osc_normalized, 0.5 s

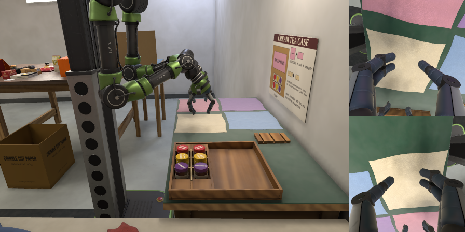R 416 -64 100, 0 0 -100, -100 7 0, 50, tips 0 -34 145, 12 33 147, -12 33 146. L 417 116 103, 0 0 -100, 100 7 0, 45, tips 0 32 146, 12 -30 146, -12 -31 146. Base. Camera 372 -1144 487, -7 93 -35, 100 6 -5

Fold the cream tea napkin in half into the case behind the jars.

[-0.007, 0.001, -0.166, 0.000, 0.000, 0.000, 0.31, 0.000, 0.031, 0.000, 0.000, -0.021, 0.000, 0.000, -0.023, 0.000, 0.000, 0.002, -0.167, 0.000, 0.000, 0.000, 0.29, 0.000, 0.000, 0.000, 0.000, 0.000, 0.000, 0.000, 0.000, 0.000, 0.000, 0.000, 0.000]
